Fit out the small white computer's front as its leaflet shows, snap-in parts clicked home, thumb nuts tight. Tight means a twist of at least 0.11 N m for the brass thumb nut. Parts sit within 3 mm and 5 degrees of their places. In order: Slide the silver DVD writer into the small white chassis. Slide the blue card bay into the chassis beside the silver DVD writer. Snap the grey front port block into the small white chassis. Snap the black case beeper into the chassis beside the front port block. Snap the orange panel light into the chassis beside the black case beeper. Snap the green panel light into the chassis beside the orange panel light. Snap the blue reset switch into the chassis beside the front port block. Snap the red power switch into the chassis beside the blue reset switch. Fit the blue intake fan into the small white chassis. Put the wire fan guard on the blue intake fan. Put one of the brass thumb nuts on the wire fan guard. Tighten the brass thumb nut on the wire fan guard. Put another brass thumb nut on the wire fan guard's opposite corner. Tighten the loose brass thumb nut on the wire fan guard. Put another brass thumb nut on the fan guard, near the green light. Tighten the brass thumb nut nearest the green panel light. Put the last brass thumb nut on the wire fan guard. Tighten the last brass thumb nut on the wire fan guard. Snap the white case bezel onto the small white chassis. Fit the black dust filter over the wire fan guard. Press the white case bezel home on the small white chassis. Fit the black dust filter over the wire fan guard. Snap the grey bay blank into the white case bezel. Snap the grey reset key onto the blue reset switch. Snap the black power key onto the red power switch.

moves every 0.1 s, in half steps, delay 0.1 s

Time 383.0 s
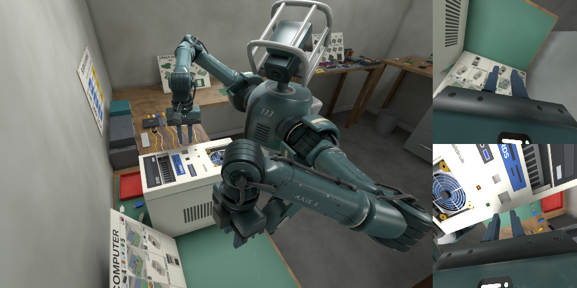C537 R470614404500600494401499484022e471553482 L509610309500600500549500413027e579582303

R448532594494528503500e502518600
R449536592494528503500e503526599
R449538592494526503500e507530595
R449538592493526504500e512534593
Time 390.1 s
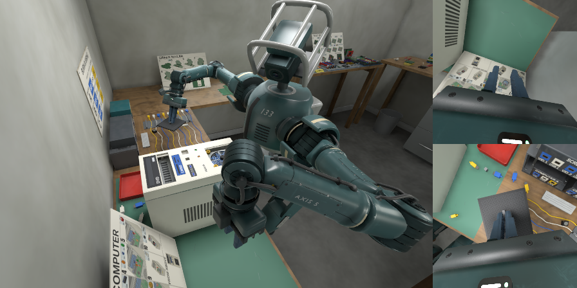C537 R446637473481591464411500546005e498598554 L509610309500600500549500413027e579582303

R562454416499474499500
R559452416499476499500
R562454416499476499500
R562454416500474500500
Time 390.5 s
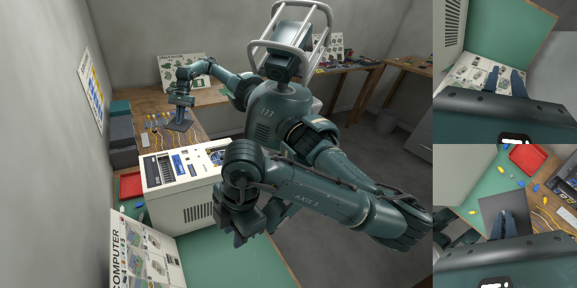C537 R458628455488591461404500529005e487590547 L509610309500600500549500413027e579582303

R562454416500472500500e450444437
R562458416499468499500e455442431
R564462414499466499500
R565468413499472499500
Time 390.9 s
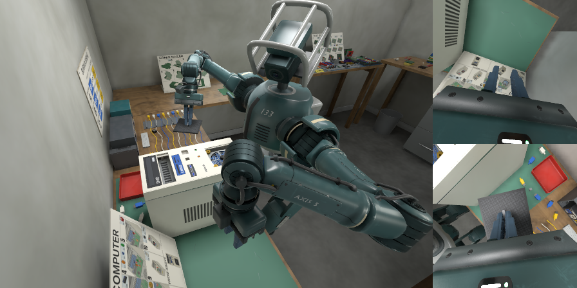C537 R471618438496591460400500509005e477578534 L509610309500600500549500413027e579582303

R565474410500478500500
R566482409500480500500
R566488409499480499500e477456399
R566494411499478499500
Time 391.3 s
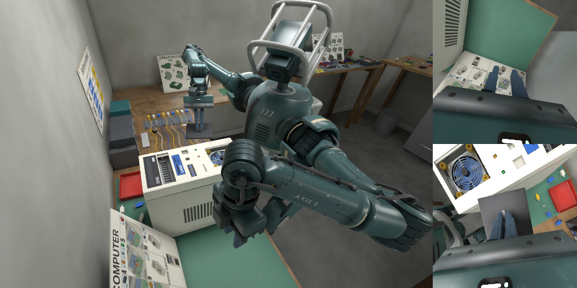C537 R485612419503592460400499491005e469568514 L509610309500600500549500413027e579582303

R566496411497476500500
R566498411497476500500
R562500416499478501500
R547508435500482500500
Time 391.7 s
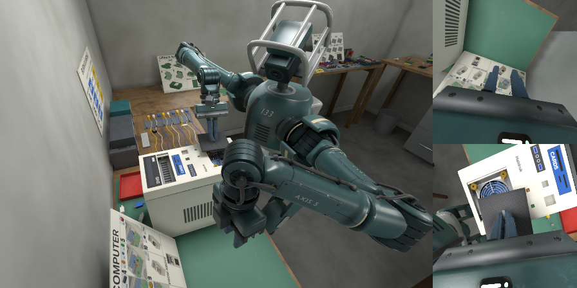C537 R499611400510591461403500475005e466562491 L509610309500600500549500413027e579582303

R531514458499488499500e504496449
R512510481e502498480
hold
hold
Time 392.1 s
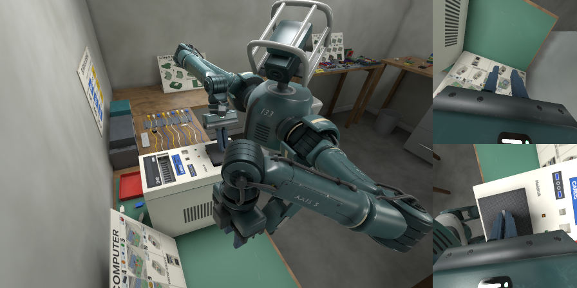C537 R506613390514591462406500466005e467561479 L509610309500600500549500413027e579582303

R500510500500498500500
R500522500499498501500
R500526500
R500522500
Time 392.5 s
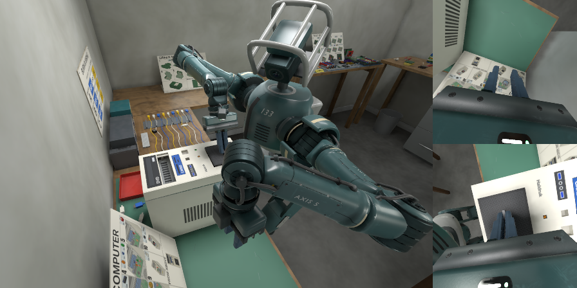C537 R506616390513591461406499465005e466561479 L509610309500600500549500413027e579582303

R501524499
R501530499
R501530499
R501528499
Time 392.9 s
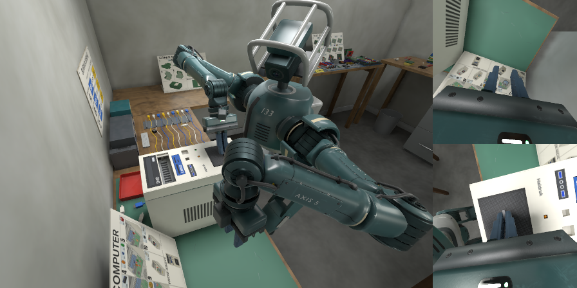C537 R505617390513591460406498466005e466562479 L509610310500600500549500413027e579582303

R501518499
R501508499
R501502499
R501498499
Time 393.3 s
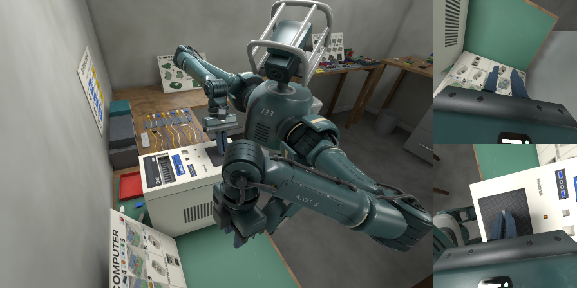C537 R505617390513591460406499465005e466562479 L509610309500600500549500413027e579582303

hold
R501496499
hold
hold
hold
R501494499
hold
hold
R500500500500500500500
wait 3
R500500500500500500510
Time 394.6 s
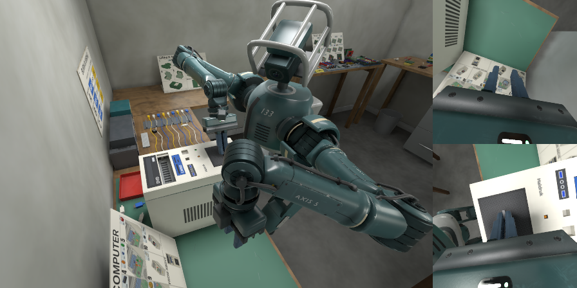C537 R505617390514591461406499465005e466562479 L509610309500600500549500413027e579582303

R500500500500500500509
hold
hold
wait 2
R496474504500500500486
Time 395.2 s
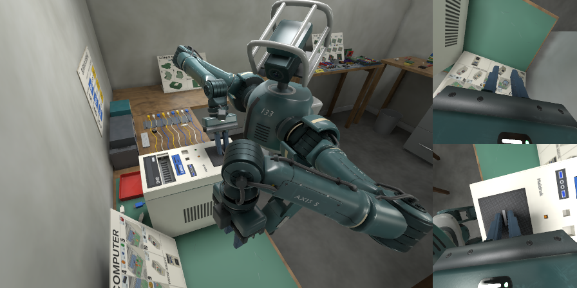C537 R506617390514591461406499465014e466562479 L509610309500600500549500413027e579582303

R489452512501500501500
R463460534503502506500
R437480559503502508500
R425510575505502510500
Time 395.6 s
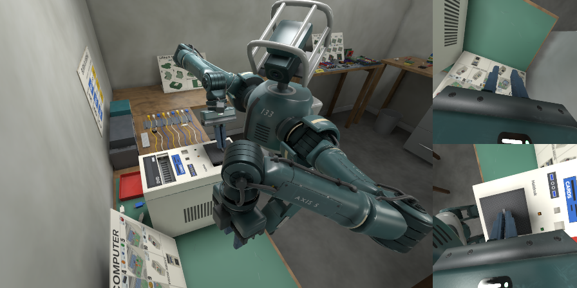C537 R503610393512591462406498466004e466561483 L509610309500600500549500413027e579582303

R422520578505502510500
R422524578505502510500e502528589
R422530578505502510500e506532585
R423540576506502511500e510534577
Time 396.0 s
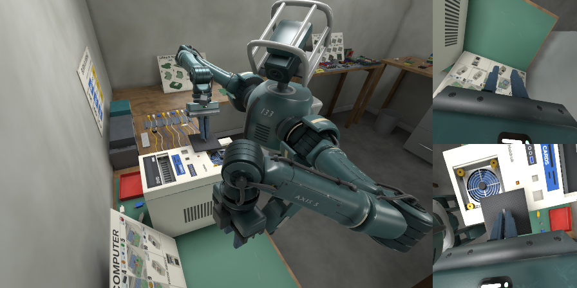C537 R487613409506593464406493467004e465567501 L509610309500600500549500413027e579582303

R425546575507502512500
R426548573507502512500
R430544569506502511500
R456530544
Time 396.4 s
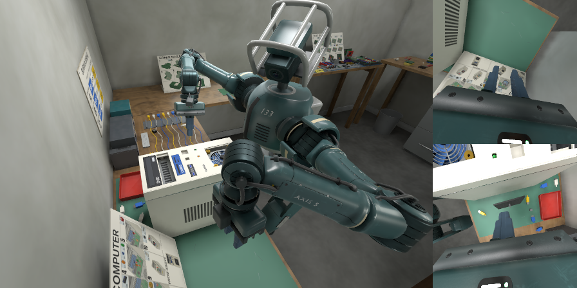C537 R471622425498595467406487468000e467575517 L509610309500600500549500413027e579582303

hold
hold
hold
hold
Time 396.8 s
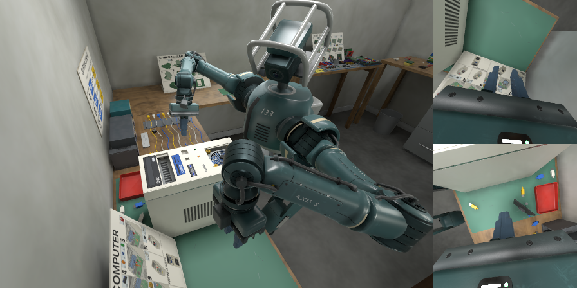C537 R466626430495595469407485468000e469578522 L509610309500600500549500413027e579582303

R500500500
hold
hold
hold
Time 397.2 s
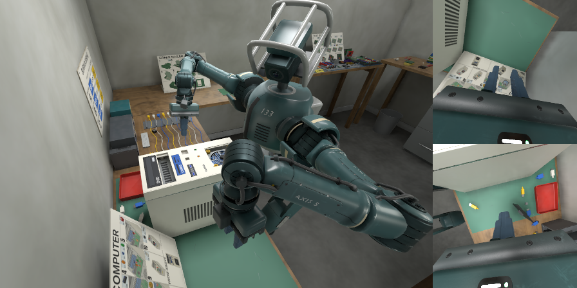C537 R466626431495595469407485468000e469578522 L509610309500600500549500413027e579582303

hold
hold
hold
hold
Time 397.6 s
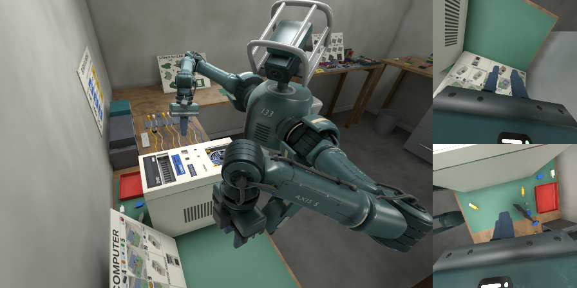C537 R466626431495595469406485468000e469578522 L509610309500600500549500413027e579582303

R500478500
R500456500
R500444500
R500448500
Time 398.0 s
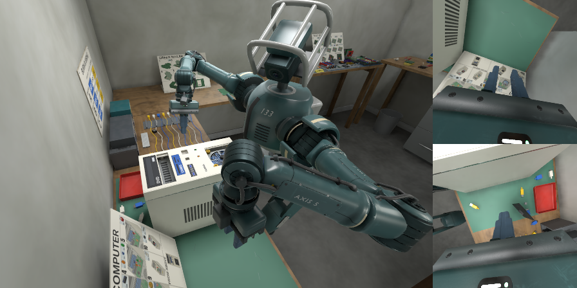C537 R466622431495595469406485468000e469577522 L509610309500600500549500413027e579582303

R500450500
R500456500
R500474500
R501492496500500500540
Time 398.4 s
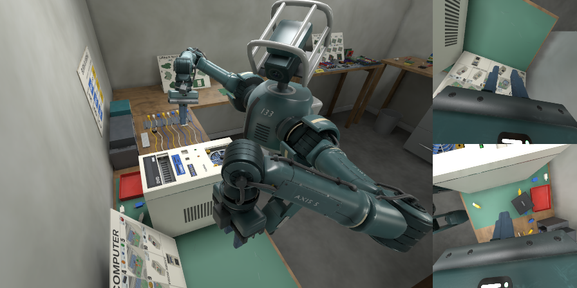C537 R466611431495595469407485468000e470573521 L509610309500600500549500413027e579582303

R509500473506500500540
R518500448510500498540e482468434
R525502433513500498540e482460414
R523502431513500498540e486464410
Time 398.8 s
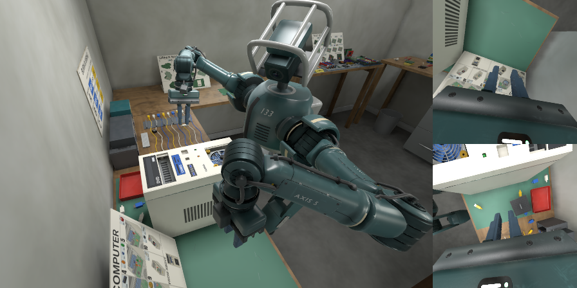C537 R467610425496596472406487467020e468570514 L509610309500600500549500413027e579582303

R523500431513500498533
R523500431513500498500
R525500430513500498500
R526502431513500498500
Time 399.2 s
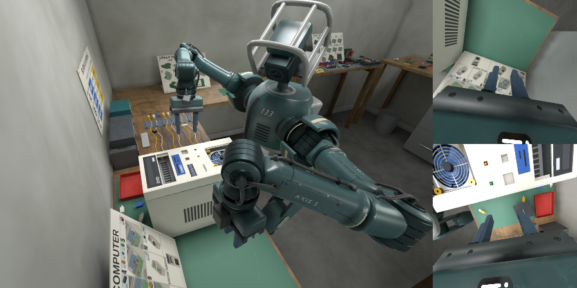C537 R472610411497598482406491466056e466563495 L509610309500600500549500413027e579582303

R526502431513500498500
R523502431513500498500
R523500431511500500500
R525502433511500500500
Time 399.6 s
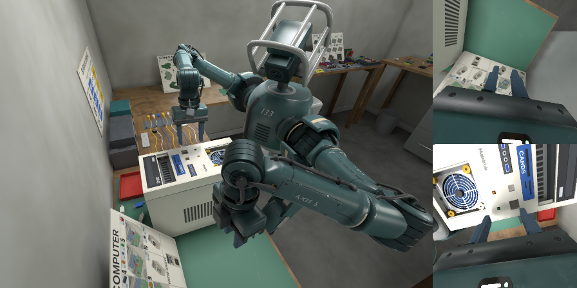C537 R477610397499600491406496466062e467561475 L509610309500600500549500413027e579582303

R522506441511500500500
R517516453508500500500e523502437
R508528471504500498500e512506464
R502536489
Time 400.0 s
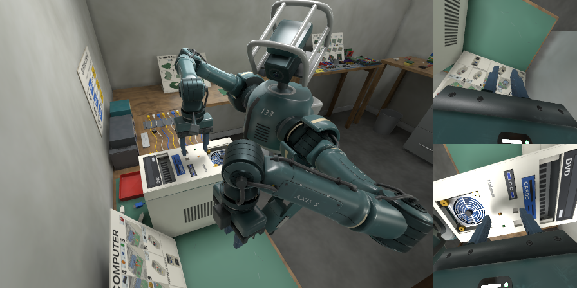C537 R482612384500600500406499466062e472561458 L509610309500600500549500413027e579582303

R500526500
hold
R500500500
hold
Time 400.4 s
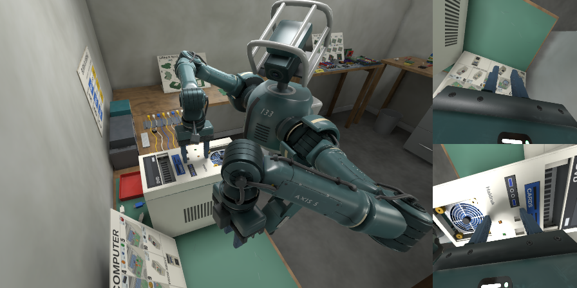C537 R482617383500600500406500466062e472562457 L509610309500600500549500413027e579582303

R500502500
R500508500
R500516500
R500520500
R500524500
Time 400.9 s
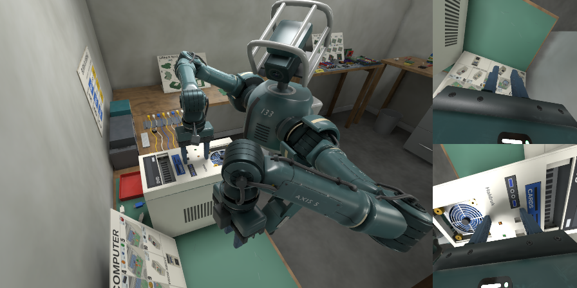C537 R482618383500600500406500466062e471563457 L509610309500600500549500413027e579582303

R499532499
R499540499
hold
R499538499
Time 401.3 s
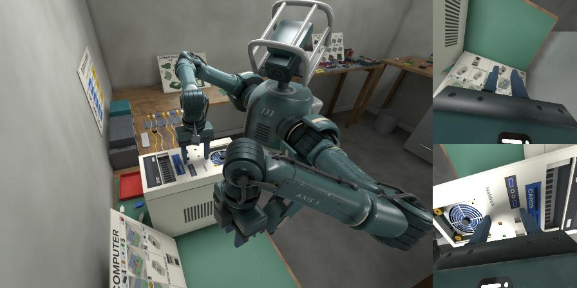C537 R482618383500600499406500466062e471563457 L510610310500600500549500413027e579582303

R499524499
R499508499501500501500
R499498499
R499490499
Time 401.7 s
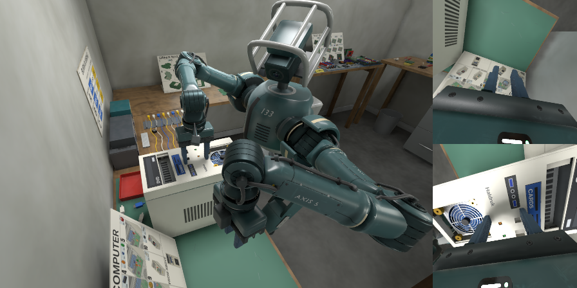C537 R482618383500600500406500465062e471563456 L509610309500600500549500413027e579582303

R500488500
hold
hold
hold
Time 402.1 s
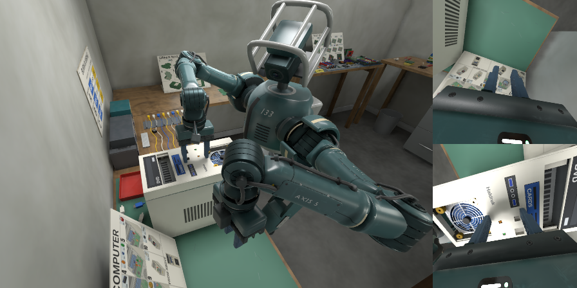C537 R482617383499600500406499465062e472562456 L509610309500600500549500413027e579582303

R488486510500500500460
R474472525499500501500
R454476550499498504500
R437490567497494506500
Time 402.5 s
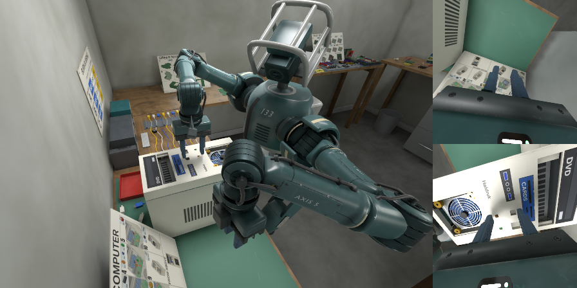C537 R479613386499600499406499465047e471561459 L509610309500600500549500413027e579582303

R428506577497494506500
R426516576497494509500
R429532573497494509500e482516581
R434546570497494509500
